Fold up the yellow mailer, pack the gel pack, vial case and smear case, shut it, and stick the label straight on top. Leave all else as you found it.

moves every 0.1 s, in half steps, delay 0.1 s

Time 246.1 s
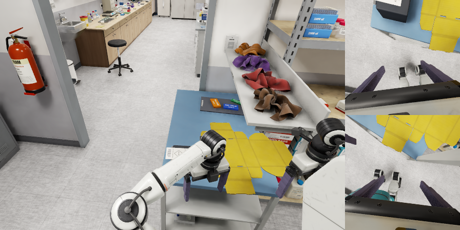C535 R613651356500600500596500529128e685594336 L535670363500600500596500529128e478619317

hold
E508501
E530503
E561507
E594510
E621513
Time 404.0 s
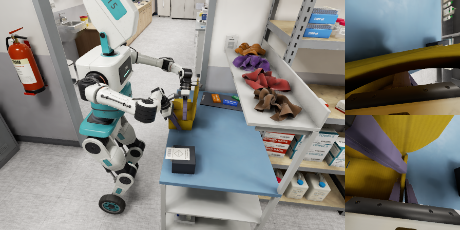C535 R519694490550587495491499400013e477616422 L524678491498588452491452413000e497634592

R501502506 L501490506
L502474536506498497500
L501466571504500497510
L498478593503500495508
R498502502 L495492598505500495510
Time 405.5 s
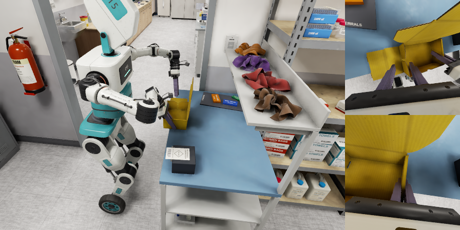C535 R510694492550587495489500401008e478617423 L512673555509593463486464408050e469624641

L482530592505494495500
L486536589503492495503
L487542587503490495500
L487544587503490495503
L489544587503490495500
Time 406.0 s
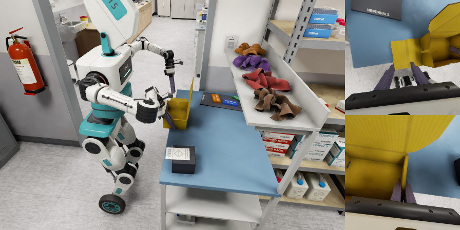C535 R510694492550587495489500401008e478617423 L508682580516593467491468406060e445615653

L491542582503490495500
L494526552502492498500
hold
hold
hold
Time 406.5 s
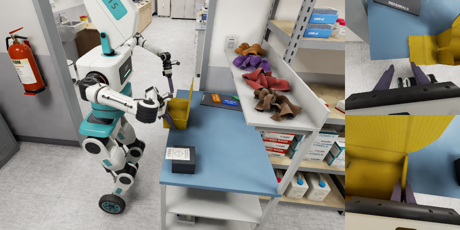C535 R510694492550587495489500401008e478617423 L506689594520593469497469405060e432607655

L500500500
hold
L498500500
hold
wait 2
L500530500496502501500
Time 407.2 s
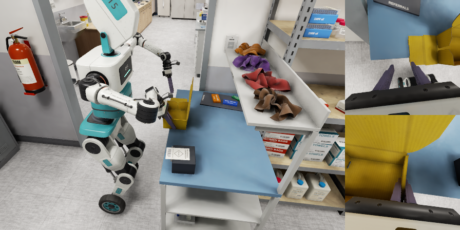C535 R510694492550587495489500401008e478617423 L506689594520593470497470405060e432607655

L498560502494502499500
L498570502492500499500
L498560500492500499500
L498528488
L498488474498500500500
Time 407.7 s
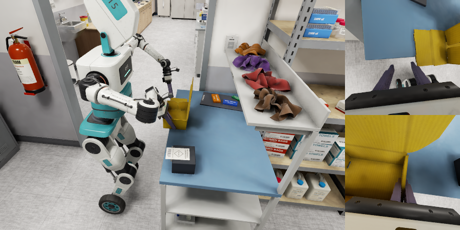C535 R510694492550587494489500401008e478617423 L506703593520591464495464407060e435610655

L497460470494502501500
L497444470488502500500
L499434456482504499500
L503434441480508499500
L516444437476514500500
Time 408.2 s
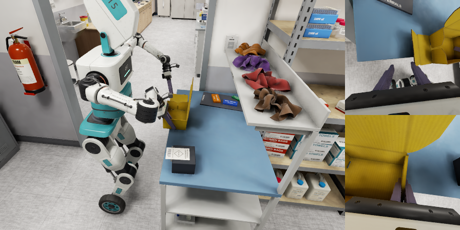C535 R510694492550587494488500401008e478617423 L505689584519586453493454412060e433608655

L528454433474520500500
L536464430474522502500
L537470427474522502500
L535480426478514501500
L531488426482506501500e552532482
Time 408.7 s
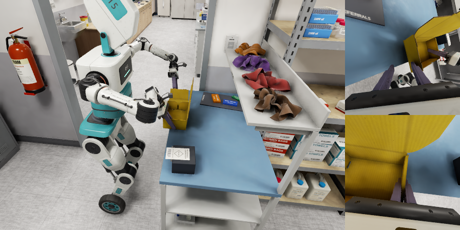C535 R510694492550587494487500401008e478617423 L514679565508573432479434428060e447619652

L521492430486502500500
L512492435492502499500
L505492443496500501500
L502492445
L498496450504498497500
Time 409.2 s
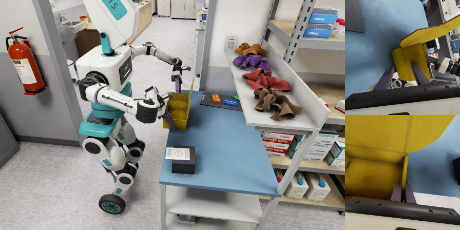C535 R510694492550587494487500401008e478617423 L517677549506567426478429433060e456624648

L495500454510498498500
L494510462518496499500
L496520474526494498500
L498516486520496497500
hold
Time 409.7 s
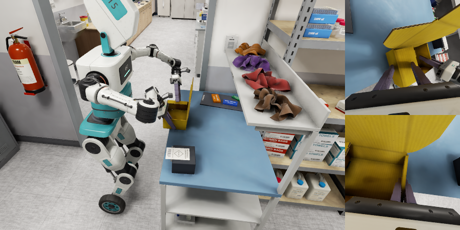C535 R510694492550587494488500401008e478617423 L516679540509577437479440423060e465626643

hold
hold
hold
L498508498520496497500
L495512495540492494500e555492461
L497510492547490491500e571488446
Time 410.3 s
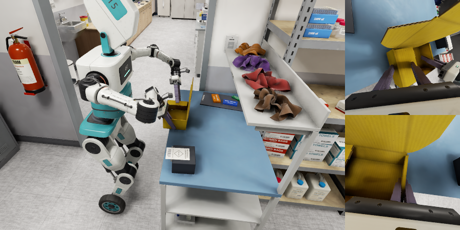C535 R510694492550587494488500401008e478617423 L516680539512584447480449416060e471625639

L499510494547488489500
L500510498546488485500
L500510500544488483492
L498512502535490480500
L499518506525492478486
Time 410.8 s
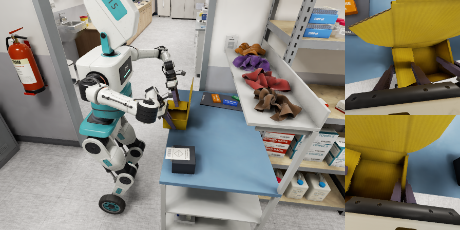C535 R510694492550587494488500401008e478617423 L515683538528595488486491401060e489623620

L502522512517492477500
L501524508511494478496
L502522510511494482500
L500518510512494484490
L503512518509496491500
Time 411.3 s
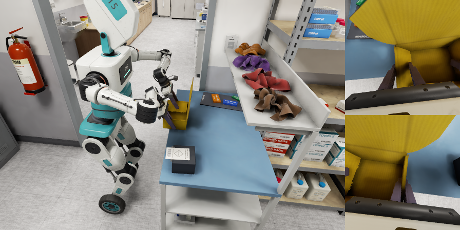C535 R510694492550587494488500401008e478617423 L516687541547588503493507401043e492626614

L501514518504498499490
L502510516502498502484
L502506514505496503490
L502506512509496503490
L502506510510496502490
